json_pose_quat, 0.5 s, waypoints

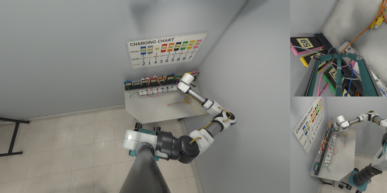R 632 -281 92, 40 -18 -90, -51 78 -38, 0, tips 0 -4 200, 5 5 200, -2 4 200. Base. Camera 38 2 1079, 35 8 -93, 20 -98 -1
{"arm": {"position": [0.632, -0.281, 0.092], "rotation": [0.167, -0.300, 0.927, -0.151], "gripper": 0.000, "thumb": [0.000, -0.004, 0.200], "index": [0.005, 0.005, 0.200], "middle": [-0.002, 0.004, 0.200]}, "base": [0.000, 0.000, 0.000]}

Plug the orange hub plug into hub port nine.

{"arm": {"position": [0.626, -0.287, 0.091], "rotation": [0.092, -0.304, 0.935, -0.160], "gripper": 0.023, "thumb": [0.000, 0.015, 0.192], "index": [-0.016, -0.009, 0.190], "middle": [0.018, -0.010, 0.190]}}
